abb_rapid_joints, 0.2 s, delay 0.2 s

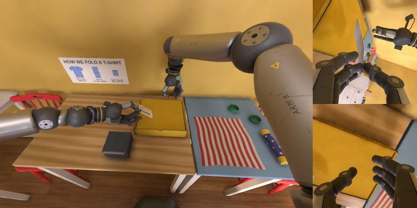R joints 112 -1 -134 58 -61 41 -144, 668 -68 158, 0 1 -100, 41 -91 -1, 30, tips 0 -25 145, 23 23 147, 0 23 146, -23 23 147. L joints 95 75 -116 133 -8 -2 -97, 494 103 207, 46 -79 -40, 30 -29 91, 0, tips 0 6 144, 23 -21 146, 0 -10 144, -23 -21 146. Torso joints 685. Base. Head 2 46. Camera 135 4 632, 69 2 -72, 3 -100 0
T_ROB_R: MoveAbsJ [111.9,-0.7,-133.8,57.8,-61.5,41.4,-143.6], vmax, fine, tool0;
T_ROB_R: g_MoveTo 29.9;
T_ROB_R: Set_thumb [0.0,-24.6,144.6];
T_ROB_R: Set_index [23.0,22.5,146.6];
T_ROB_R: Set_middle [0.0,23.0,146.5];
T_ROB_R: Set_ring [-23.0,23.2,146.9];
T_ROB_L: MoveAbsJ [95.0,75.3,-115.6,133.2,-7.5,-1.6,-97.4], vmax, fine, tool0;
T_ROB_L: g_MoveTo 0.0;
T_ROB_L: Set_thumb [0.0,6.4,144.2];
T_ROB_L: Set_index [23.0,-21.4,146.3];
T_ROB_L: Set_middle [0.0,-10.4,144.2];
T_ROB_L: Set_ring [-23.0,-21.0,146.4];
Set_torso [684.5];
Set_base [0.0,0.0,0.0];
Set_head [1.7,45.9];

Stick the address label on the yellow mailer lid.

T_ROB_R: MoveAbsJ [112.1,-0.3,-134.1,58.0,-61.5,41.7,-144.0], vmax, fine, tool0;
T_ROB_R: g_MoveTo 30.0;
T_ROB_R: Set_thumb [0.0,-24.7,144.5];
T_ROB_R: Set_index [23.0,23.2,147.2];
T_ROB_R: Set_middle [0.0,22.8,146.5];
T_ROB_R: Set_ring [-23.0,23.0,146.4];
T_ROB_L: MoveAbsJ [95.3,75.4,-115.3,133.2,-8.1,-1.4,-97.1], vmax, fine, tool0;
T_ROB_L: Set_thumb [0.0,6.4,143.2];
T_ROB_L: Set_index [23.0,-21.3,146.3];
T_ROB_L: Set_middle [0.0,-9.8,143.9];
T_ROB_L: Set_ring [-23.0,-20.9,146.5];
Set_head [1.6,46.0];
